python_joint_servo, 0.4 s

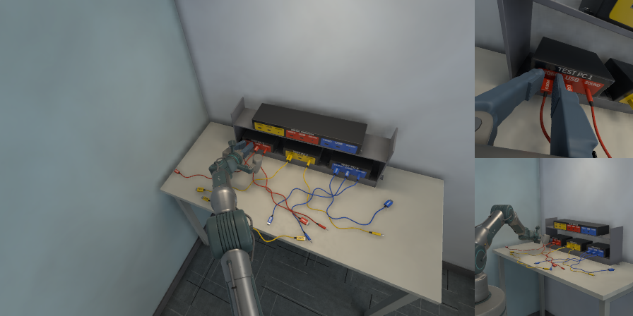R joints -35 64 60 -101 39 -60, 852 388 72, 93 -9 -34, -10 -99 0, 19. Torso joints 26. Base. Camera 150 27 945, 54 34 -77, 39 -91 -13
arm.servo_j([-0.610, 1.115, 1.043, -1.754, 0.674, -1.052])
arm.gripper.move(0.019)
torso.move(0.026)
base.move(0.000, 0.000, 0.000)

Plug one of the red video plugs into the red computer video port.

arm.servo_j([-0.608, 1.116, 1.036, -1.746, 0.671, -1.063])
arm.gripper.move(0.034)
base.move(0.000, 0.000, 0.001)
